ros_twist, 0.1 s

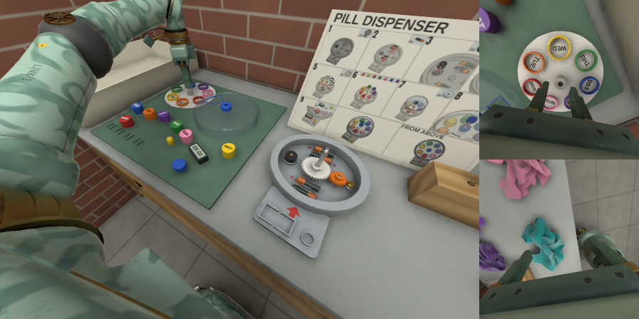R 360 -523 218, 0 0 -100, -100 -1 0, 110. L 648 520 61, 0 -1 -100, 74 67 -1, 40. Base. Head 32 50. Camera 238 41 330, 54 34 -77, 53 -85 0

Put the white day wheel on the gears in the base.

right_twist: {linear: {x: 0.000, y: 0.000, z: 0.000}, angular: {x: 0.00, y: 0.00, z: 0.00}}
right_gripper: {position: 0.110}
left_twist: {linear: {x: 0.000, y: 0.000, z: 0.000}, angular: {x: 0.00, y: 0.00, z: 0.00}}
left_gripper: {position: 0.040}
cmd_vel: {linear: {x: 0.000, y: 0.000}, angular: {z: 0.00}}
head: {pan: 0.00, tilt: 0.00}
